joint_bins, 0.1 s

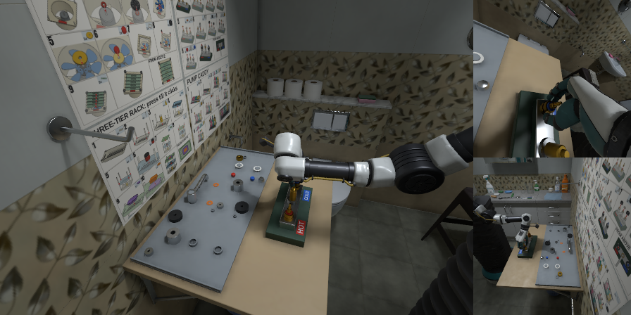R joints 32 13 57 -21 -109 118, 446 -441 87, 0 0 -100, -65 -76 0, 28, tips 14 24 124, 24 68 126, 6 67 125, -10 42 57, -22 41 52. Torso joints 412. Base. Camera 582 246 638, 9 -83 -55, -100 -9 -3

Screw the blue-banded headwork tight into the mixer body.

114 129 148 125 144 95 87 128 128 128 128 128 128 128 127 128 128 128 128 127 128 127 128 128 128 128
